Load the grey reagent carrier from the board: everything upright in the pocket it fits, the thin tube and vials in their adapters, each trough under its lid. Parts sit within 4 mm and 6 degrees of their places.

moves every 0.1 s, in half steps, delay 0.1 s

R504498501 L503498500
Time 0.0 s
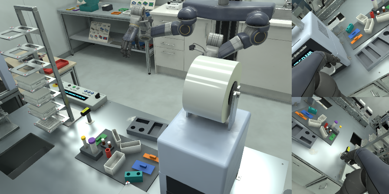C535 R469645581500600500447500415096t515488623i521606624m504606625r487607622l472604602e487645661 L554664496500600500553500585096t515512623i521394624m504394625r487393622l472396602e577664573

hold
Ri501500500r500489501l500498501
Ri502500500m501500500r500458494l502476507 L503500502
Rm502500500r502437467l506446496
Rm502500500r503449447l507439468
Ri501500500r502476456l504462454
Rr501496479l502488463
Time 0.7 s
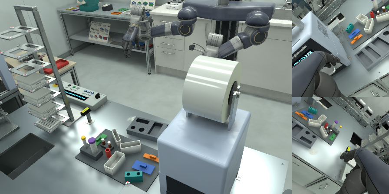C535 R469645581500600500447500415096t515488623i523606624m506606625r490540581l478542587e487645661 L554664497500600500553500585096t515512623i521394624m504394625r487393622l472396602e577664573

Rl500500483
Rt500501500i500499500m500499500r500501495l501500494
R502502497500498500500t500509501i500488501m500491500 L510498500500502500500
R502508491500496500500t500511501i500485501m500488500 L521494499500506500500
R500522480500490500500t500515501i500487500m500488500r500500499 L541490493500510500500
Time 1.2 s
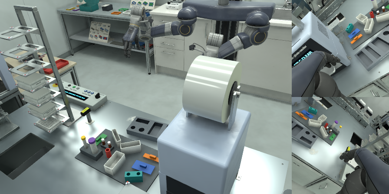C535 R469646580500600500448500415091t515493624i524598625m506601625r490540566l479539559e487646660 L555664497501600500554500584096t515512623i521394624m504394625r487393622l472396602e577664572

R500536467500484500500t500512500i500496500m500488500 L561486489500516500500
R499546459499478502500t500506500i500495500m500495500 L581482487500522500500e495480464
R498550453499476502500t500504500m500495500 L591478484502524501500e484452465
R500552452500474500500t500505500i500498500m500499500 L594476487502526501500e477430467
R498554453500474500500t500512500i500496500m500496500r500500498l500501499 L595478488500526500500e482416458
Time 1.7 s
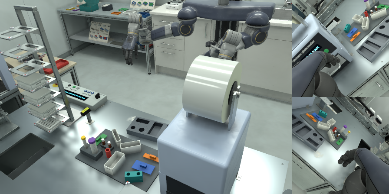C535 R468657569500600500465500407066t515506624i524586625m506588625r490540566l479539559e487654654 L574659493500600500569500573096t515512623i521394624m504394625r487393622l472396602e575654563

R497554452499476502500t500503500i500498500m500498500r500500499l500501500 L595478488500526500500e488408453
R498554450499476502500t500497500i500499500r500500501l500500501 L595478485501528498500e498400443
R500552454499476502500i500501500r500500501e501512483 L589478486500526497500e511406437
R500548457499478502500e499518469 L583480488498524499500e518414443
R500534467500482500500i500501500 L565484492500518500500e521426456
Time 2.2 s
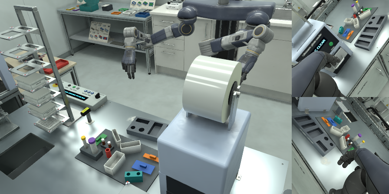C535 R466673556500600500488500401062t515509624i524585625m506586625r490540566l479539560e487659646 L599654489500600500584500554096t515512623i521394624m504394625r487393622l472396602e576628548

R500522480500488500500 L542488495500512500500e515450474
R500510490 L524494498500506497500e510474487
hold
L504500501500500500500
hold
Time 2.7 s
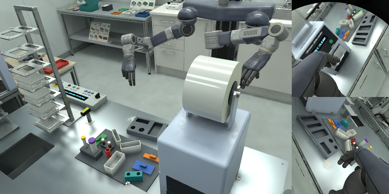C535 R466677552500600500495500400063t515508624i524586625m506586625r490540566l479539560e487660643 L606651488500600500588500547096t515512623i521394624m504394625r487393622l472396602e578621544

hold
hold
hold
R506496502 L506500502
hold
hold
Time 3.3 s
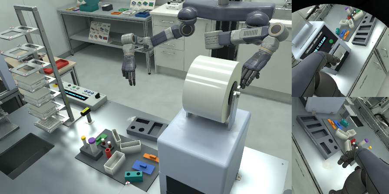C535 R466677552500600500495500400063t515508624i524586625m506586625r490540566l479539560e487660643 L607652488500600500588500547096t515512623i521394624m504394625r487393622l472396602e578621544

hold
L503498500 B502498503
B508491513
B516482525
B523474537
B530468547
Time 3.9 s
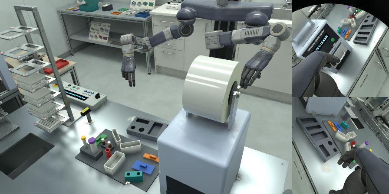C535 R464676543499600500500500400063t515508624i524586625m506586625r490540566l479539560e477660632 L608651487500600500586500552096t515512623i521394624m504394625r487393622l472396602e575621540

B536462556
B540458563
B543455568
B545454570
B545454570
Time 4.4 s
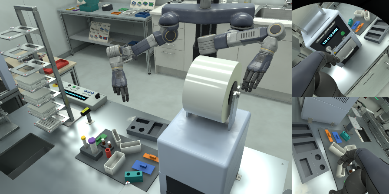C535 R456677503500600500523500403063t515508624i524586625m506586625r490540566l479539560e447660591 L608651482500600500571500570096t515512623i521394624m504394625r487393622l472396602e564621525

B543456567
B539459562
B535463555
B529469546
B522476536
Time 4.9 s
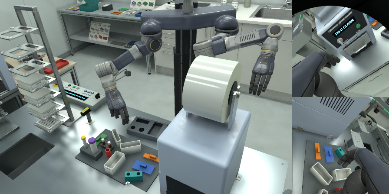C535 R458677461500600500546500411063t515508624i524586625m506586625r490540566l479539560e429660547 L611652477500600500553500585096t515512623i521394624m504394625r487393622l472396602e559621509

B514483524
B507492511
hold
hold
hold
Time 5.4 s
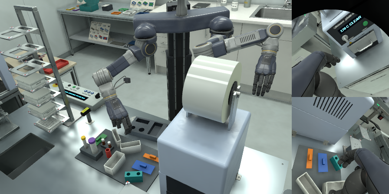C535 R460677451500600500551500414063t515508624i524586625m506586625r490540566l479539560e427660539 L612651476500600500547500588096t515512623i521394624m504394625r487393622l472396602e558621506

hold
hold
hold
hold
hold
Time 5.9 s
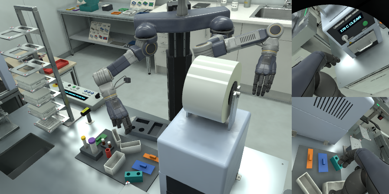C535 R460677451500600500551500414063t515508624i524586625m506586625r490540566l479539560e427660538 L612652475500600500548500588096t515512623i521394624m504394625r487393622l472396602e558621506

R498498499500496500500
R490498490500490500500
R482498481500480500500
R474500472500472500500
R470506467500468500500
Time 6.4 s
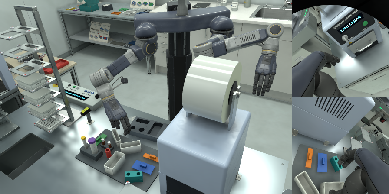C535 R457677447500600501560500420063t515508624i524586625m506586625r490540566l479539560e428658534 L612651476500600500548500588096t515512623i521394624m504394625r487393622l472396602e558621506

R469514466499466502500
R470528470499466502500
R472542471498470499500
R477562474498474499500
R480578480499480502500
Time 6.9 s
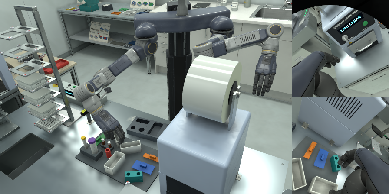C535 R448685438501600500581499442063t515508624i524586625m506586625r490540566l479539560e434654523 L612651476500600500548500588096t515512623i521394624m504394625r487393622l472396602e558621506

R487586487499486502500
R494582495499492502500e521514483
R498562499e513510493
R502536501
R502514504
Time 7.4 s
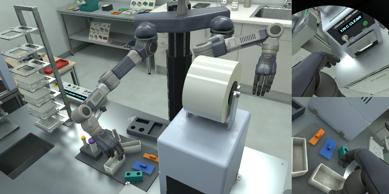C535 R445706435500600500587500450063t515508624i524586625m506586625r490540566l479539560e439657519 L612651476500600500548500588096t515512623i521394624m504394625r487393622l472396602e558621506

hold
R502498501
hold
hold
R502504504
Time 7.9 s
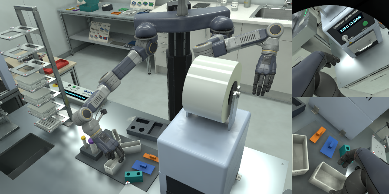C535 R445707435500600500587500450063t515508624i524586625m506586625r490540566l479539560e439658519 L612651476500600500548500588096t515512623i521394624m504394625r487393622l472396602e558621506

R502510504
R502520504
R503528502
R503524502
R503516502
